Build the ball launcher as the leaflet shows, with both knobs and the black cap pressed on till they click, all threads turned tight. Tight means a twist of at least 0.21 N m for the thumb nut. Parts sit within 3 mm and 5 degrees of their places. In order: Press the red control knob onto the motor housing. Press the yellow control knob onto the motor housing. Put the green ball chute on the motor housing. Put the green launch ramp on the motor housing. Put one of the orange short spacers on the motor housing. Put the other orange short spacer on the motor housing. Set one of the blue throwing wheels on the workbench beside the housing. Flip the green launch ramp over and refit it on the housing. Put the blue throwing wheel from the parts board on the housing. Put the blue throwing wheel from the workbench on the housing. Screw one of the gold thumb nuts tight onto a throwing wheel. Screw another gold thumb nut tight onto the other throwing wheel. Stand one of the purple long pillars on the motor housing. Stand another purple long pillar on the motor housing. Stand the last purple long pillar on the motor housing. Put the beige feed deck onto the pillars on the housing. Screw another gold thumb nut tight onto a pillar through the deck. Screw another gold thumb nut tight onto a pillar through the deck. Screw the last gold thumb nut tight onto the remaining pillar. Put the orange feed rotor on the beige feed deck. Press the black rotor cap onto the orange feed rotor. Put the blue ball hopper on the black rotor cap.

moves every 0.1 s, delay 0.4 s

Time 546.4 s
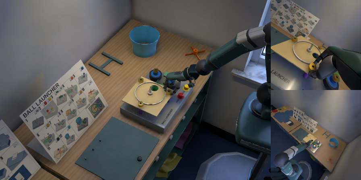C547 R548819542480597488415489552013t515526625i515565626m506544574e642707518

Rm500500497
Rm500500497
Rm500500497
hold
Rm500500497
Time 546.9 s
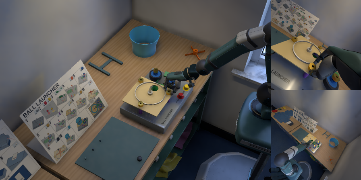C547 R548819542480597488415489552011t515528625i516564626m506544570e642707518

hold
Rm500500497
hold
hold
Rm500501499
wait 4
Rt501509498i501492498m500500501
Rt500496500i500504500m500500502
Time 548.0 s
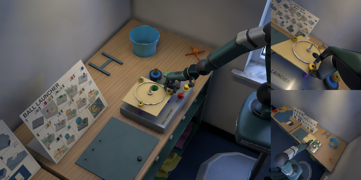C547 R548819542480597488415489552011t515528625i516564626m507545563e642707518

Rt498495500i502505500m500500503
Rt493498500i507502500m500500503
Rt487503500i512498500
Rt486507500i514493500m500500502
Rt490508500i509492500
Rt500510500i501490499m500500502
Rt509514499i493486497
Rt513516497i490483494
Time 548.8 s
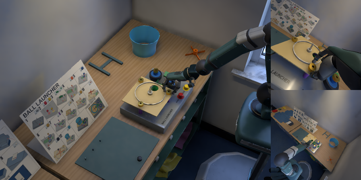C547 R548819542480597488415489552015t505526625i526566626m507545566e642707518

Rt514509499i492486495
Ri493487495
Rt515509498i493486494
Rt515510497i492486494m500500501
Rt515511496i492486493
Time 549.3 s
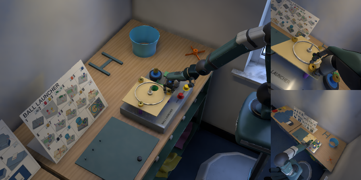C547 R548819542480597488415489552001t502536625i529559626m507545569e642707518

Rt516512496i493485494
Rt516513496i495485494
Ri496484494
hold
Rt511495501i496503500
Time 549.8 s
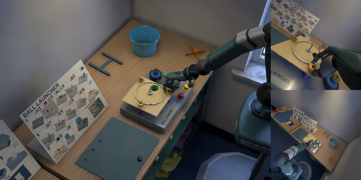C547 R548819542480597488415489552005t504533624i523561626m507545569e642707518

Rt511493501i498506500
Rt510493501i499506500
Rt501497500i504503500
Rt490501500i511499500
Rt484505500i515495500
